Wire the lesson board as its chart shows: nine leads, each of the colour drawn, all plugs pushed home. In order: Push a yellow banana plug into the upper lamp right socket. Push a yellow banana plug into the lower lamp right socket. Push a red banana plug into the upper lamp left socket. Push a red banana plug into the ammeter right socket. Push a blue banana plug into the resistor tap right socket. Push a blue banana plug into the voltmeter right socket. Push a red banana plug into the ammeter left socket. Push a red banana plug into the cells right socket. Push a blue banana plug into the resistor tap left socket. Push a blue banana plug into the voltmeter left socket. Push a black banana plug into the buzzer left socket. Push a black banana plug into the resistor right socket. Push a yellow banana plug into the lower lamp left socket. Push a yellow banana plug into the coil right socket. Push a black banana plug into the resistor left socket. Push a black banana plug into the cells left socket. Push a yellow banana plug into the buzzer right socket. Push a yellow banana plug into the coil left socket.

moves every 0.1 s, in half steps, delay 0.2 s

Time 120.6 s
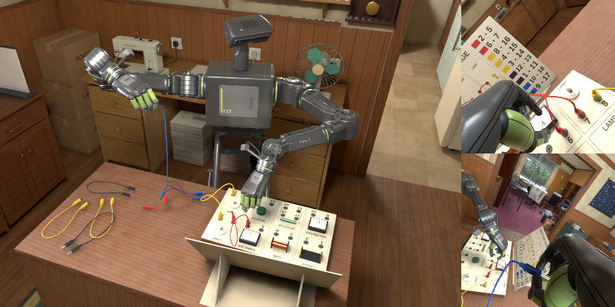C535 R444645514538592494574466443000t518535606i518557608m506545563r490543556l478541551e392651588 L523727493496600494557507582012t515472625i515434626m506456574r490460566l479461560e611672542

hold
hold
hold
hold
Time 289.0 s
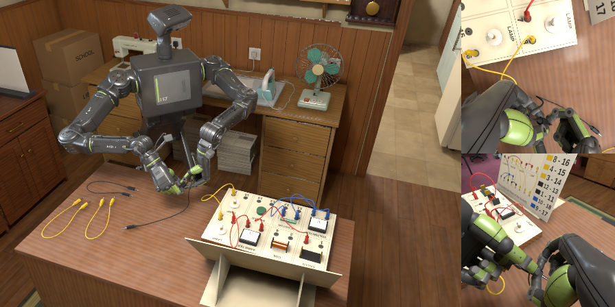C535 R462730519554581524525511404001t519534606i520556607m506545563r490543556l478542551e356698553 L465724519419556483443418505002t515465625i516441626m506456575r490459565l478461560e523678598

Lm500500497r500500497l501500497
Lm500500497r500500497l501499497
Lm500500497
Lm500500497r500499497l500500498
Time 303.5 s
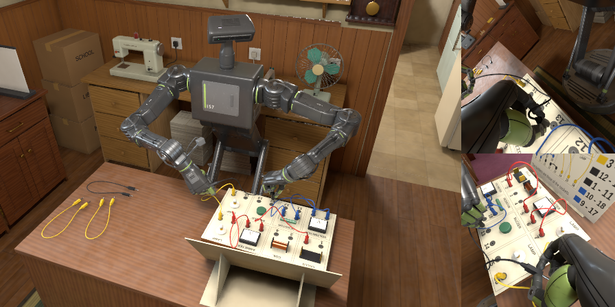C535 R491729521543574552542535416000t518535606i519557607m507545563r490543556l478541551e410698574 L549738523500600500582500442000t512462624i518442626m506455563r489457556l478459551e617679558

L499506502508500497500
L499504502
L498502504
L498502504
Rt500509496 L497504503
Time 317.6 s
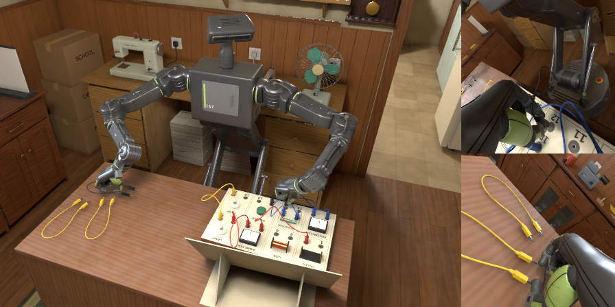C535 R388750534500600500400500506012t517528606i517566608m507544574r490540566l479539559e382696603 L562742518499600508565507424000t512462624i518442626m507455563r490458556l478459551e613682554

L499506502i502525489r500499499l500499500
L499512502
L501516503
L501518503t505476490i503525488
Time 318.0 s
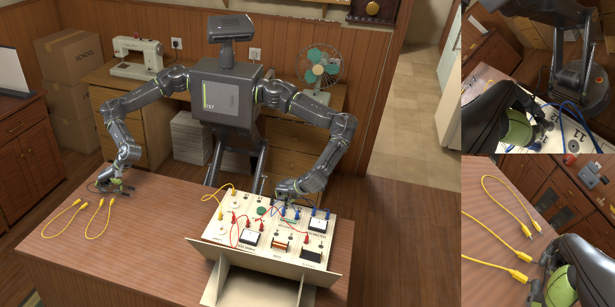C535 R388750534500600500400500506012t517528606i517566608m507544574r490540566l479539559e382696603 L561743518499600508565507424000t512462624i518442626m507455563r490457556l478458551e613682553

L502516501
L502520501
L502522501
L502524501
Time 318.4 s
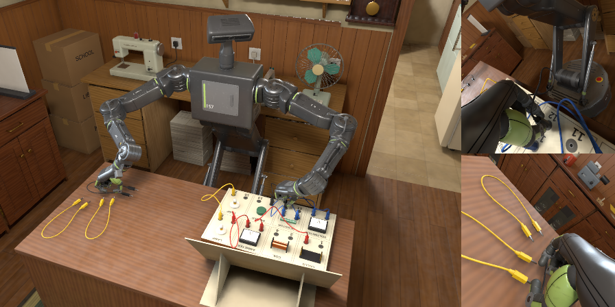C535 R388750534500600500400500506012t517528606i517566608m507544574r490540566l479539559e382696603 L562745518499600508565507424000t511462624i517442626m507455563r490457556l478458551e613683553

hold
L500518500
hold
hold
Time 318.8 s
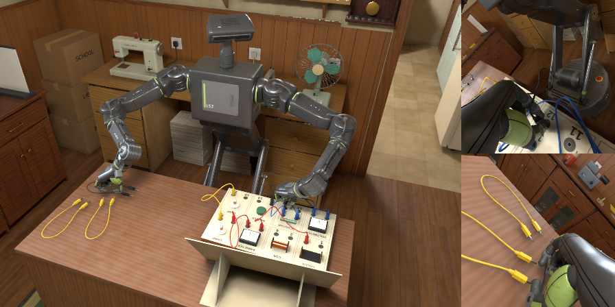C535 R388750535500600500400500506012t517528606i517566608m507544574r490540566l479539559e382696602 L562746518499600508565507424000t511462624i517442626m507455563r490457556l478458551e613683553

hold
R504508521 L499508502
R506520542 L499500502t506477491i503525489
R507528555 L499498502t506484494i502518493m500500502r500501502l500501501
R505530559502498501500 L499496502t505498499i500504498m500501506r500502506l501502505
R503532543 L498496504500500500500t504508500i498495499m500501509r500502509
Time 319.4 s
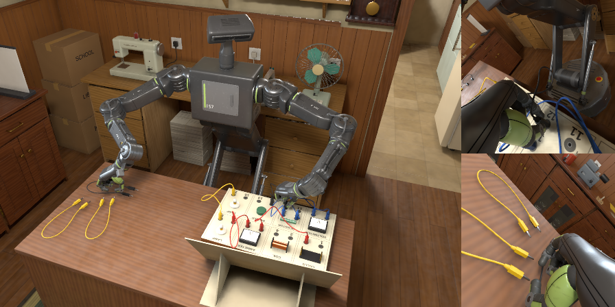C535 R389753540500600500400500506012t517528606i517566608m507544574r490540566l479539559e380697608 L562746518499600508565507424000t511462624i518442626m507455563r490457556l478458551e613683553

R502530516 Lt504509500i498493499m500500505
R499518487 Lt503508500i498493500m500500502r500501505l500500502
R498506471e509498474 L500494500m500500502r500500502
R499502473 L500476500t500501500i500499500l500500502
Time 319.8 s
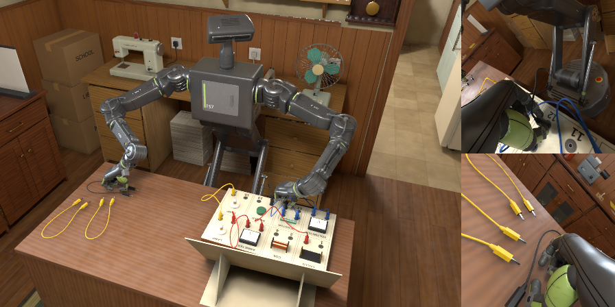C535 R389760547499600501400499505012t517528606i517566608m507544574r490540566l479539559e380700611 L561746518499600508565507424009t515470624i516437625m507456571r490460564l478460556e613683553

R499502482 L499454502m500500502
R499502478 L498434504
R496500468498500499500 L498428504l501500501
R496498463 L499438502
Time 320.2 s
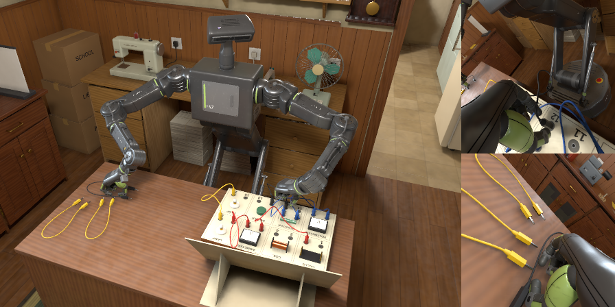C535 R389761541500600501400499505012t517528606i517566608m507544574r490540566l479539559e381700606 L562739518499600508565507424012t516472624i515434625m507456573r490460566l478460558e614681554

R497498466t500505500i500495499 L499454502
R499502482 L499474502l500501501
Ri500495500
R498502504i500495500
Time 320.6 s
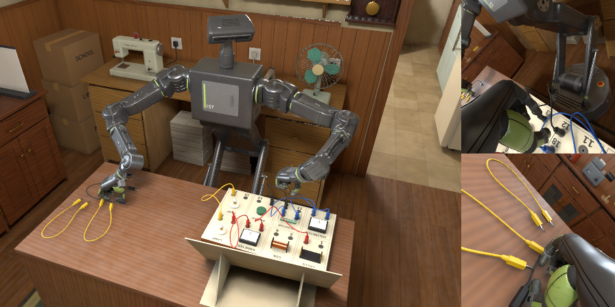C535 R389761533500600500400500505009t517530606i518563608m507544574r490540566l479539559e384700601 L561727518499600508565507424012t516472624i515434625m507456574r490460566l479460559e615679554

Rt500501500
Rt500502500i500495500
Rt500503500i500495500
Rt500503500i500495500
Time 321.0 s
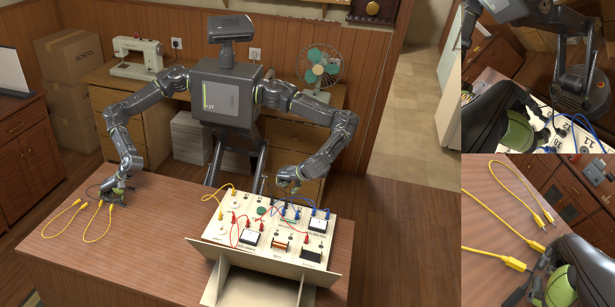C535 R389762533500600500400500505003t517533606i518558608m507544574r490540566l479539559e384701602 L562727518499600508565507424012t516472624i515434625m507456574r490460566l478461560e614679554

Rt500503500i500495500
Rt500503500i500495500
R502496501t500503500i500495499
R502478501t500504500i501496499
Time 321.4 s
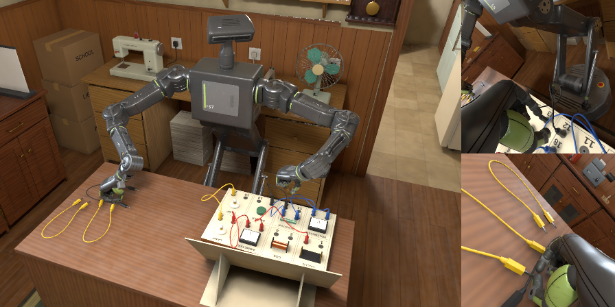C535 R389762533500600500400500505000t517537606i519553608m507544574r490540566l479539559e384701602 L562727518499600508565507424012t516472624i515434625m507456574r490460566l478461560e614679554

R499456502t500504500i500496499
R497442503t500505500
R499440502t501506499i501497498
R500460500t501506499i501497498
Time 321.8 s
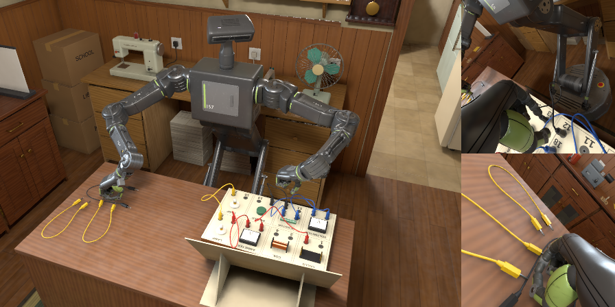C535 R389756533500600500400500505000t517539607i519550608m507544574r490540566l479539559e383698602 L562727518499600508565507424012t516472624i515434625m507456574r490460566l478461560e614679554

R499486502t500502498i500499499
Ri500499498m500500499r500500499
hold
Rt501503498i501498498m500500498r500500498l500500499
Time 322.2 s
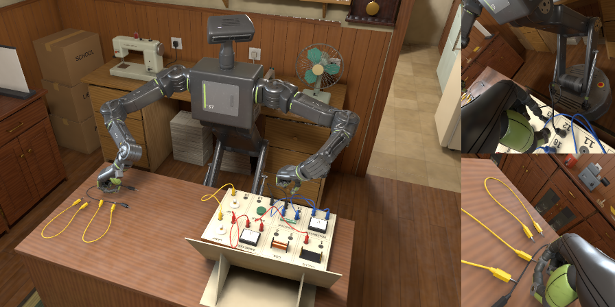C535 R389749533500600500400500505000t517540608i519551609m507544574r490540566l479539559e382696602 L562727518499600508565507424012t516472624i515434625m507456574r490460566l478461560e614679554

Rt501503498m500500498r500500498l500500498
Rt501499499i500501500
Rt500493500i499509500m500499501r500500501l500500501
Rt500488501i498514500m500499502r500500502
Rt500489500i498512500r500500502
Rl501500501
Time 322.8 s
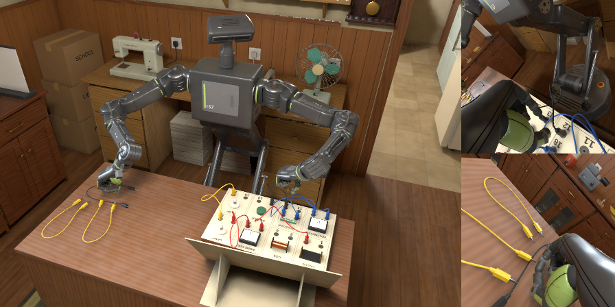C535 R389749533500600500400500505000t517536606i519557608m507543573r490540564l478539558e382696602 L562727518499600508565507424012t516472624i515434625m507456574r490460566l478461560e614679554

hold
hold
hold
hold
hold
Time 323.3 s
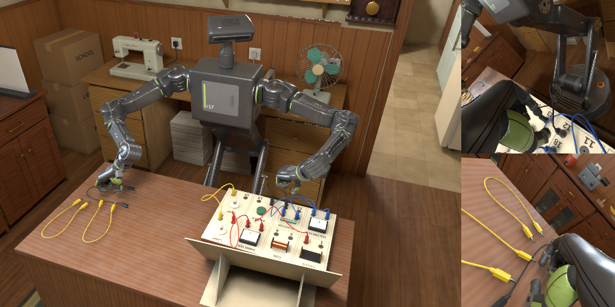C535 R389749533500600500400500505012t517527606i517566608m507543574r490540566l479539559e382696602 L562727518499600508565507424012t516472624i515434625m507456574r490460566l478461560e614679554

hold
R495470502e494480499
R487440501500496500500
R471424502500492500500
R457432503500488500500
R457494503501488498500
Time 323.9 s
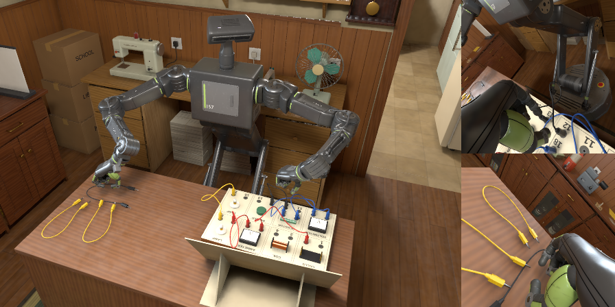C535 R386739533500600500400500502012t517527606i517566608m507543574r490540566l479539559e380690603 L562727518499600508565507424012t516472624i515434625m507456574r490460566l478461560e614679554

R465560505500490500500
R479576504500494500500
R492556503
R499528502e503506499
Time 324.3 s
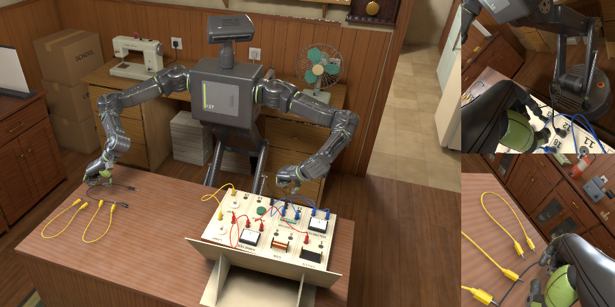C535 R378745533500600501400500495012t517527606i517566608m507543574r490540566l479539559e378692607 L561727518499600508565507424012t516472624i515434625m507456574r490460566l478461560e614679554

hold
hold
hold
R499526493499498502500
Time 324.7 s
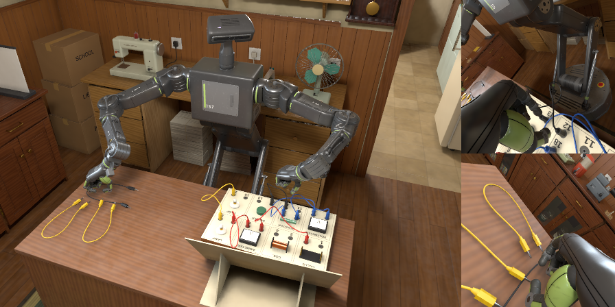C535 R378749533500600501400500495012t517527606i517566608m507543574r490540566l479539559e379693607 L562727518499600508565507424012t516472624i515434625m507456574r490460566l478461560e614679554

R499550487
R500554491
R499542497498500499500t500505500i501495500
R499528502
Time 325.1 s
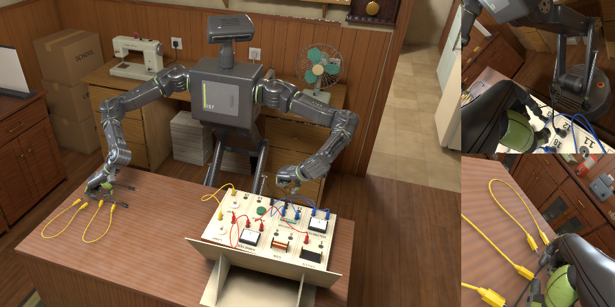C535 R378758531499600500400499494012t517527606i517566608m507543574r490540566l479539559e381697605 L561727518499600508565507424012t516472624i515434625m507456574r490460566l478461560e614679554

R499512502i500495500
Rt500502500i500495500
Ri500495500
Rt500502500i501495500
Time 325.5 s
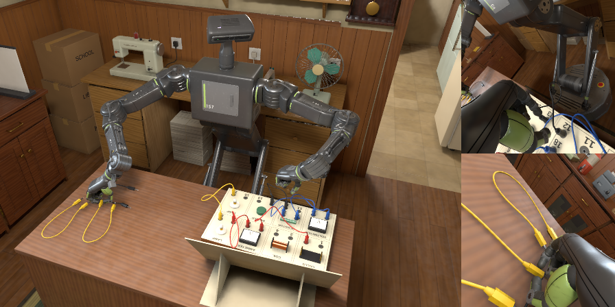C535 R378762531500600500400500494004t517532606i518560608m507543574r490540566l479539559e381698605 L561727518499600508565507424012t516472624i515434625m507456574r490460566l478461560e614679554

Rt500500499i500498499
Rt501505497i501494496m500500498r500500498l500500498
Rt501510494i502490493m500500497r500500497
Rt501511494i502490494m500500497r500500497l500500497
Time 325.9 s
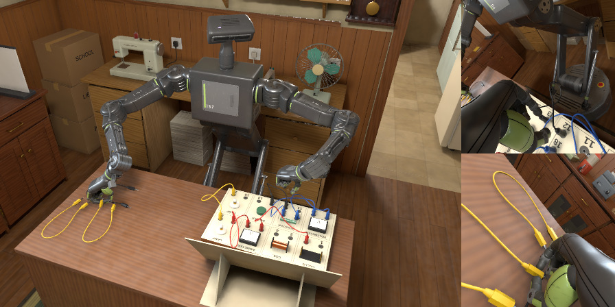C535 R378762531500600500400500494003t517532606i518557608m507543573r490540565l479539559e381698605 L562727518499600508565507424012t516472624i515434625m507456574r490460566l478461560e614679554

R499494502t501512495i502489495m500500497r500500497
R499476502m500500497r500500497l501501498
R499456502m500500497r500500497l501501498
R499442502i502489494m500500497r500500497l500501498e490474502
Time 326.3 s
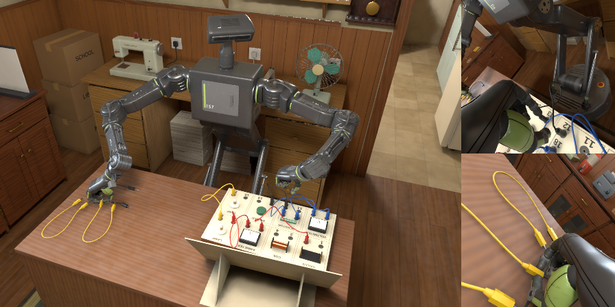C535 R378760531500600500400500494001t517534606i519556608m507543569r490540561l479540556e381698605 L561727518499600508565507424012t516472624i515434625m507456574r490460566l478461560e614679554

R499438502t502513493i503488493m500500497l500500498e491468496
R502460501m500500497r500501497l500500498e495480496
Re501498498
R499498502t501512494m500501498l500501498
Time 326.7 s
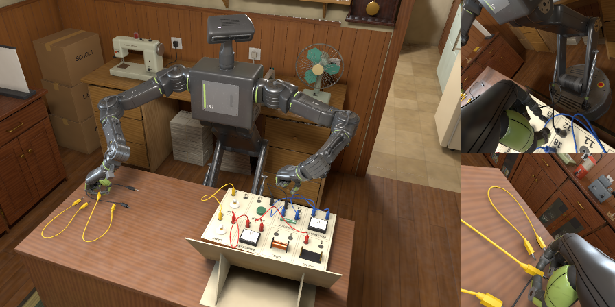C535 R378749531500600500400500494000t518535606i518556608m507543565r490540558l479541553e379692606 L562727518499600508565507424012t516472624i515434625m507456574r490460566l478461560e614679554

hold
R502496501500498500500m500501499r500501499 L495498502498502499500
R520480500497486497500 L476492505491512500500
R538460497492472492500 L451486507482524501500
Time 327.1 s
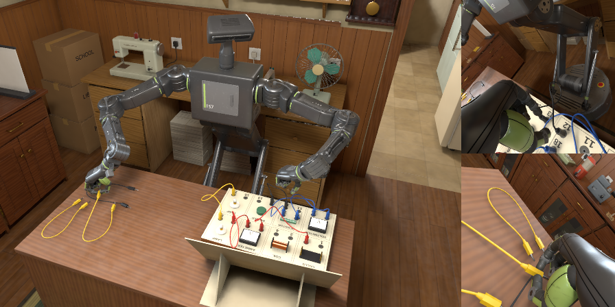C535 R378749531500600500400500493001t517535606i518556608m507544563r490541557l478541551e379693606 L561727518499600508564506424012t516472624i515434625m507456574r490460566l478461560e614679554

R556444496489460486500i503487492r499502499 L424482510474538500500e471492466
R570434494486448483500 L405480513468548499500e460496456
R580438491486442481500 L394478513462552503500e453500453
R585448489488438477500 L391478514462554507500e446498453
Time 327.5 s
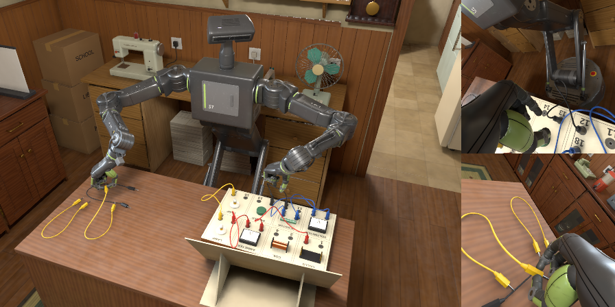C535 R391738529510599493407507464001t518535606i518556608m507545563r490543556l478542551e376689611 L546724519499599489542490410012t516472624i515434625m507456574r490460566l478461560e608678548

R588468488491436474500 L392478512462554512500e442498453
R586484487491438474500 L393480510462554516500e442494457
R589496486496438474500 L395480511465556520500
R590496484499436473500 L396478509466556522500
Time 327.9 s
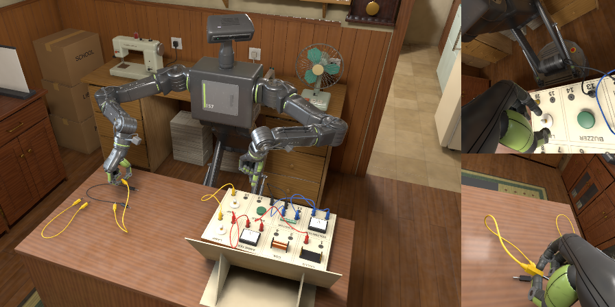C535 R410730527529596496436516425001t517535606i518556608m507545563r490543556l478542551e374687615 L521720520482592464504464407012t516472624i515434625m507456574r490460566l478461560e596677537

R590502484501436472500e514508469 L396480507470554528500
R590504483503438473500 L395480507473556532500
R591504481507438475500 L397482506475556533500
R592502483510438476500 L400484504479554534500
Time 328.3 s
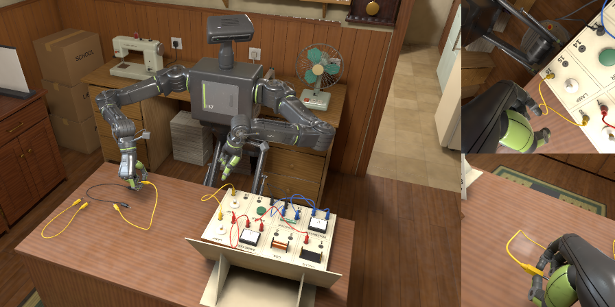C535 R431730524545588515482526405001t517535606i518556608m507545563r490543556l478542551e377690608 L496715521448575459476442422012t516472624i515434625m507456574r490460566l478461560e583678531

R586498483511442479500 L407490503483548534500
R578496486512448483500 L420498504487542529500
R563496490510460487500 L444516508492526518500e474518495
R544494493507472490500 L468532512497510507500e481518498
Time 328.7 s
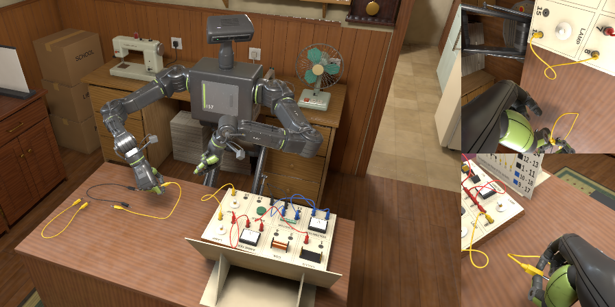C535 R449730521545578543528533410001t517535606i518556608m507545563r490543556l478542551e389694591 L474712522420555476467425442012t516472624i515434625m507456574r490460566l478461560e573684528

R522496499502486494500 L489522510
hold
R501498503
R499498502500500500500
